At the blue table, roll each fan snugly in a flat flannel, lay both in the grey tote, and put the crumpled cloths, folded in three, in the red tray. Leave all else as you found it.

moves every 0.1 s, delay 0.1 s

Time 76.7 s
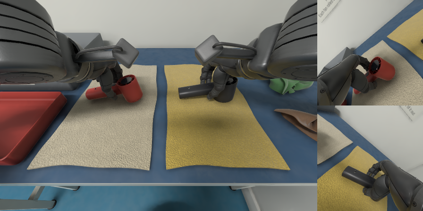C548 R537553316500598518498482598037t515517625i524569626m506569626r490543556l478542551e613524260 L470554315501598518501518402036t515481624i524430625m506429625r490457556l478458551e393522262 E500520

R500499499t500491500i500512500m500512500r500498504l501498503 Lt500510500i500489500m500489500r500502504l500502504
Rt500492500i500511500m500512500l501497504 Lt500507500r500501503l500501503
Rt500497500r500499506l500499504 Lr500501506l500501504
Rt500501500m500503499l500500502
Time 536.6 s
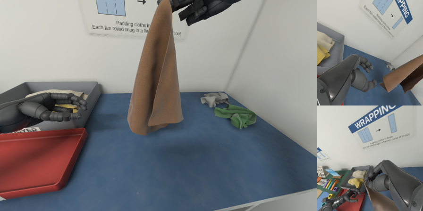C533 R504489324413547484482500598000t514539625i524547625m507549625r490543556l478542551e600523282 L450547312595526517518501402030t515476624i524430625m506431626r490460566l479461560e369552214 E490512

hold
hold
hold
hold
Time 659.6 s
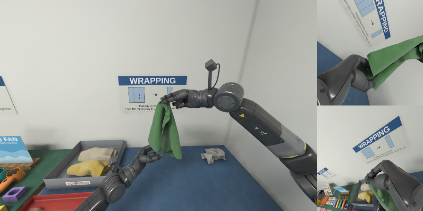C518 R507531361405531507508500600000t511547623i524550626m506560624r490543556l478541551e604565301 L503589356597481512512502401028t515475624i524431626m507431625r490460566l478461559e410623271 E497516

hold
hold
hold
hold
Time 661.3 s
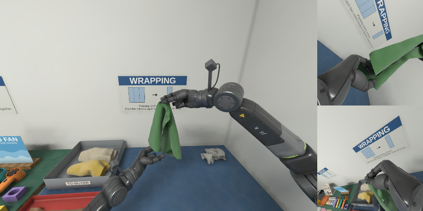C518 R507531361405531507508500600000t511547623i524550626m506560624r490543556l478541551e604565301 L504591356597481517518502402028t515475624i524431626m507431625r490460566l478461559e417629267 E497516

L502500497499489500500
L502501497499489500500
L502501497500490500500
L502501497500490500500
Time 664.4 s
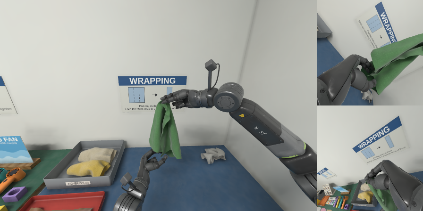C518 R507531361405531507508500600000t511547623i524550626m506560624r490543556l478541551e603565301 L505592355585483549550500413028t515475624i524431626m507431625r490460566l478461559e452642248 E497516

Le496500501
hold
hold
hold
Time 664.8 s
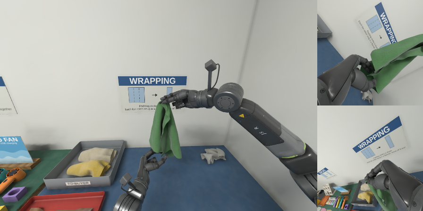C518 R507531361405531507508500600000t511547623i524550626m506560624r490543556l478541551e603565301 L505592355585483549550500413028t515475624i524431626m507431625r490460566l478461559e450642248 E497516

hold
L498499499
L497499499
hold
hold
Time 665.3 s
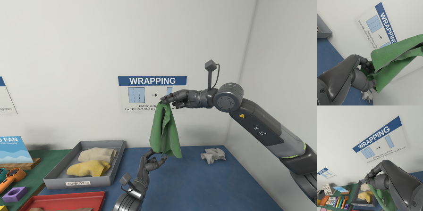C518 R507531361405531507508500600000t511547623i524550626m506560624r490543556l478541551e603565301 L505592355585483549550500413028t515475624i524431626m507431625r490460566l478461559e450642248 E497516

hold
hold
Lt500498500i500504500m500503500
Lt500496500i500506500m500506500
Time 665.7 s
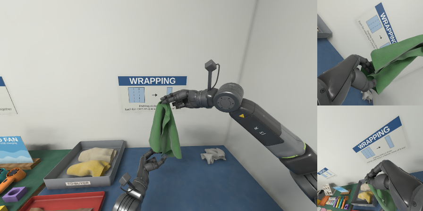C518 R507531361405531507508500600000t511547623i524550626m506560624r490543556l478541551e603565301 L504592355585483549550500413028t515475624i524431626m507431625r490460566l478461559e449642249 E497516

Li500506500
Lt500496501i500506500m500506500
Lt500496501i500506500m500506500
Lt500496500i500506500m500506500
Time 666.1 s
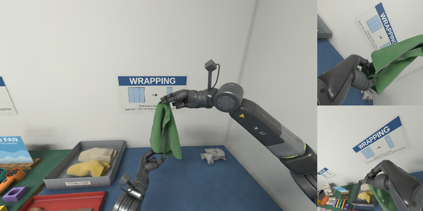C518 R507531361405531507508500600000t511547623i524550626m506560624r490543556l478541551e603565301 L504592355585483549550500413018t515471624i524438626m507438626r490460566l478461559e449642249 E497516

Lt500494500i499507500m500506500
Lt500493500i499507500m500506500
Li500507499m500506499
Lt500494499i500507498m500506499
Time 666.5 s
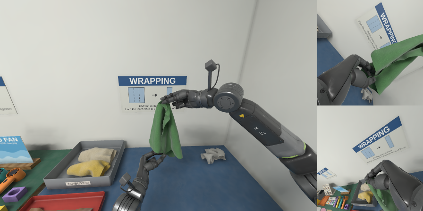C518 R507531361405531507508500600000t511547623i524550626m506560624r490543556l478541551e603565301 L504592355585483549550500413004t515465625i524446626m507445626r490460566l478461559e449642248 E497516

Lt500493500m500506500
Lt500493499
Lt500493499
Lt501482493i497507498m498509495r500500499l501500499
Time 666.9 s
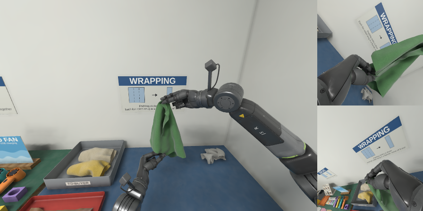C518 R507531361405531507508500600000t511547623i524550626m506560624r490543556l478541551e603565301 L504592355585483549550500413000t515462626i524451625m507450627r490460566l478461559e449642248 E497516

Lt503468485i495514494m497516490r500500497l501500497
Lt505458476i493519491m497521486
Li494519490r500500497l501500497
Lm498517488r500500497l501499497
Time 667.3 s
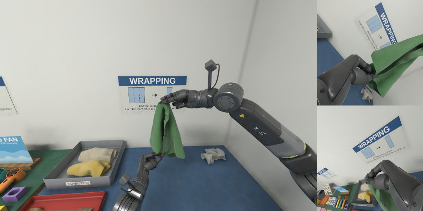C518 R507531361405531507508500600000t511547623i524550626m506560624r490543556l478541551e603565301 L504592355585483549550500413000t516457625i524451625m506453625r490460563l479461557e449642248 E497516

Lm498515490
Lr500500497l500500498
Ll500500498
Lr500499497l500500498
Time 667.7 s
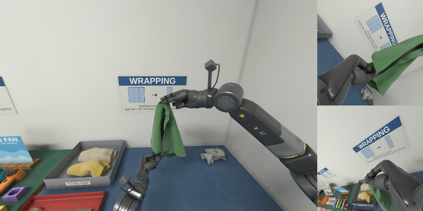C518 R507531361405531507508500600000t511547623i524550626m506560624r490543556l478541551e603565301 L504592355585483549550500413000t516456624i524451625m506455624r490460560l479460554e449642248 E497516

Lt504463478l500499498
hold
Lr499499498l500499499
Ll500499499
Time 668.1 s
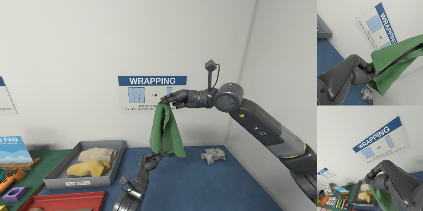C518 R507531361405531507508500600000t511547623i524550626m506560624r490543556l478541551e603565301 L504592355585483549550500413000t516456624i524451625m506455624r490459558l479460552e449642248 E497516

Lr500499499
Lr500498499l500499500
hold
hold
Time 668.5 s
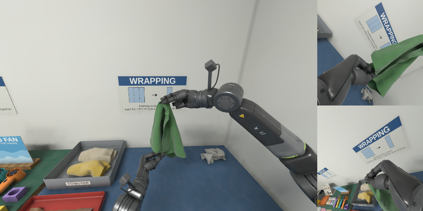C518 R507531361405531507508500600000t511547623i524550626m506560624r490543556l478541551e603565301 L504592355585483549550500413000t516456624i524451625m506455624r490457556l478458551e449642248 E497516

hold
hold
hold
hold
hold
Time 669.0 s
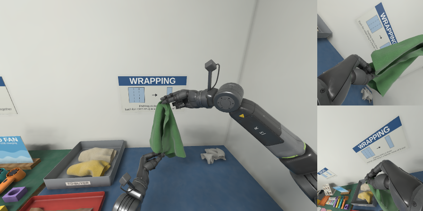C518 R507531361405531507508500600000t511547623i524550626m506560624r490543556l478541551e603565301 L504592355585483549550500413000t516456624i524451625m506455624r490457556l478458551e449642248 E497516

hold
hold
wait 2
L497498497500501501500
L494497496499501502500
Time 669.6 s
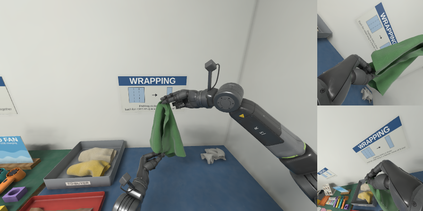C518 R507531361405531507508500600000t511547623i524550626m506560624r490543556l478541551e603565301 L504592355585483549550500413000t516456624i524451625m506455624r490457556l478458551e449642248 E497516

L491495494498502503500
L488494493498503503500
L487493493498504504500
L486494493498504504500
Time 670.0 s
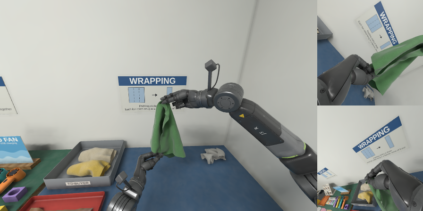C518 R507531361405531507508500600000t511547623i524550626m506560624r490543556l478541551e603565301 L502591353587486547547500412000t516456624i524451625m506455624r490457556l478458551e444642250 E497516

L487493494498504505500e465493512
L487494494498504505500e462490513
L487493495498504505500
L486493495498505505500
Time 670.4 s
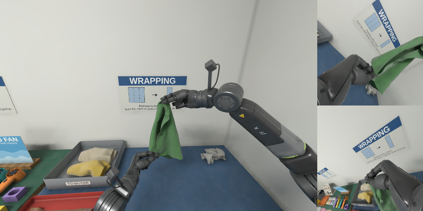C518 R507531361405531507508500600000t511547623i524550626m506560624r490543556l478541551e603565301 L497589351590493543543500410000t516456624i524450625m506457623r490457556l478458551e431640254 E497516

L486493496498505506500
L486493497498504506500
L487493497498504506500
L487492497498504506500
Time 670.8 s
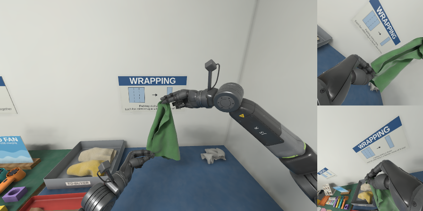C518 R507531361405531507508500600000t511547623i524550626m506560624r490543556l478541551e604565301 L492587349593501538538500407000t516455624i525450626m506457623r490457556l478458551e419635258 E497516

L487493497498505506500
L487493498498505506500
L486493498498504506500
L486492498498504506500
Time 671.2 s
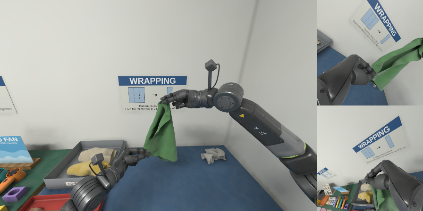C518 R507531361405531507508500600000t511547623i524550626m506560624r490543556l478541551e604565301 L488585348594509532532500405000t516455624i525450626m506458623r490457556l478458551e408628261 E497516

L489493498498503505500
L492495499499503504500
L496497499
hold
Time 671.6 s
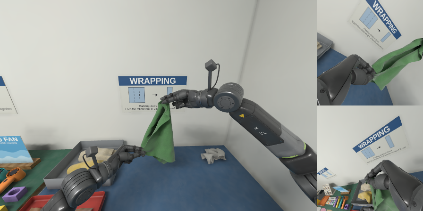C518 R507531361405531507508500600000t511547623i524550626m506560624r490543556l478541551e604565301 L484584348595517528528500404000t516455624i525450626m506458623r490457556l478458551e401621264 E497516

hold
hold
hold
hold
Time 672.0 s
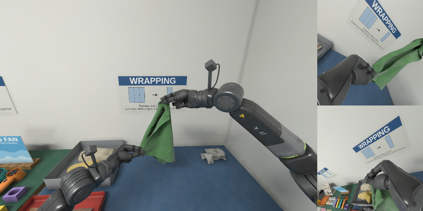C518 R507531361405531507508500600000t511547623i524550626m506560624r490543556l478541551e604565301 L483583348595517527527500404000t516455624i525450626m506458623r490457556l478458551e400620264 E497516

L501499499
hold
hold
hold
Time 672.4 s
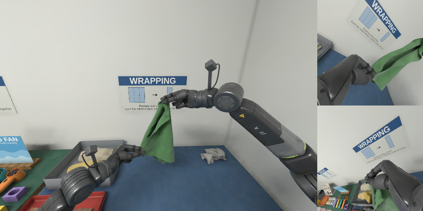C518 R507531361405531507508500600000t511547623i524550626m506560624r490543556l478541551e604565301 L483583348595517527527500404000t516455624i525450626m506458623r490457556l478458551e400620264 E497516

hold
hold
hold
hold
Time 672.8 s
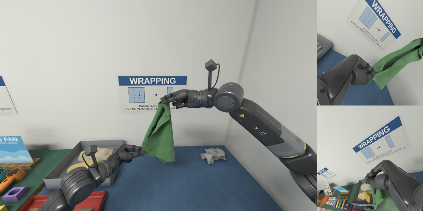C518 R507531361405531507508500600000t511547623i524550626m506560624r490543556l478541551e604565301 L483583348595517527527500404000t516455624i525450626m506458623r490457556l478458551e400620264 E497516

hold
hold
hold
hold
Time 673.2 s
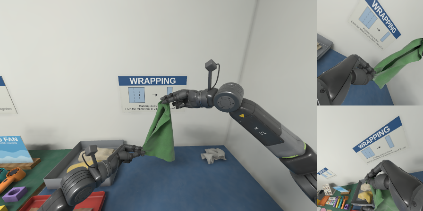C518 R507531361405531507508500600000t511547623i524550626m506560624r490543556l478541551e604565301 L483583348595517527527500404000t516455624i525450626m506458623r490457556l478458551e400620264 E497516

hold
hold
hold
hold
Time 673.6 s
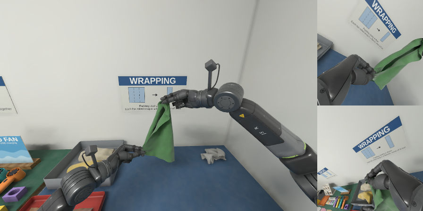C518 R507531361405531507508500600000t511547623i524550626m506560624r490543556l478541551e604565301 L483583348595517527527500404000t516455624i525450626m506458623r490457556l478458551e400620264 E497516

hold
L500500498
L499502498
L498503498
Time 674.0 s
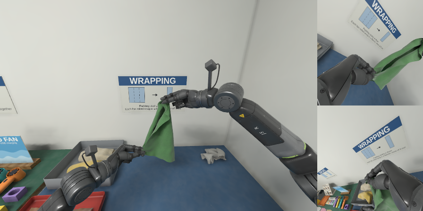C518 R507531361405531507508500600000t511547623i524550626m506560624r490543556l478541551e604565301 L483584348595517527527500404000t516455624i525450626m506458623r490457556l478458551e400621264 E497516

L498504498
L498504497
L498504497
L497504498
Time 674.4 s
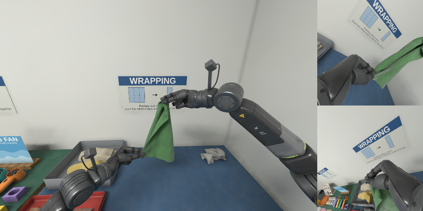C518 R507531361405531507508500600000t511547623i524550626m506560624r490543556l478541551e604565301 L483585347595517527527500404000t516455624i525450626m506458623r490457556l478458551e399621262 E497516

L498504498
L498504498
L498504497
L497504497
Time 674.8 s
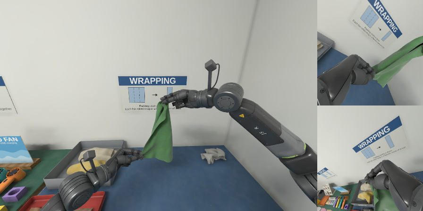C518 R507531361405531507508500600000t511547623i524550626m506560624r490543556l478541551e604565301 L482587347595517527527500404000t516455624i525450626m506458623r490457556l478458551e399622260 E497516

L498504497
L498504498
L498504498
L498504498
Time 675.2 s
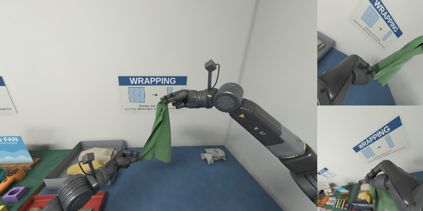C518 R507531361405531507508500600000t511547623i524550626m506560624r490543556l478541551e604565301 L481589346595517527527500404000t516455624i525450626m506458623r490457556l478458551e398622259 E497516

hold
hold
hold
hold
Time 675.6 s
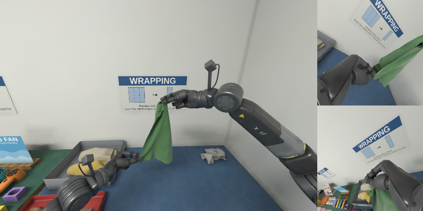C518 R507531361405531507508500600000t511547623i524550626m506560624r490543556l478541551e604565301 L481590346595517527527500404000t516455624i525450626m506458623r490457556l478458551e397622258 E497516

hold
hold
hold
hold
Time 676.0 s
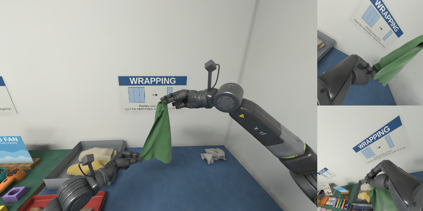C518 R507531361405531507508500600000t511547623i524550626m506560624r490543556l478541551e604565301 L481590346595517527527500404000t516455624i525450626m506458623r490457556l478458551e397622258 E497516

hold
hold
hold
hold
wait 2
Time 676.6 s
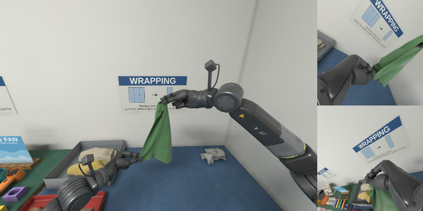C518 R507531361405531507508500600000t511547623i524550626m506560624r490543556l478541551e604565301 L481590346595517527527500404000t516455624i525450626m506458623r490457556l478458551e397622258 E497516

hold
hold
hold
hold
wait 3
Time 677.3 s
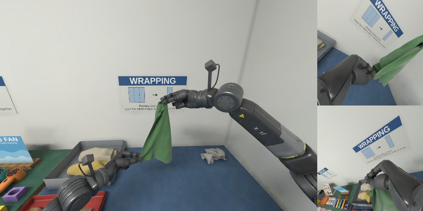C518 R507531361405531507508500600000t511547623i524550626m506560624r490543556l478541551e604565301 L481590346595517527527500404000t516455624i525450626m506458623r490457556l478458551e397622258 E497516

hold
hold
hold
hold
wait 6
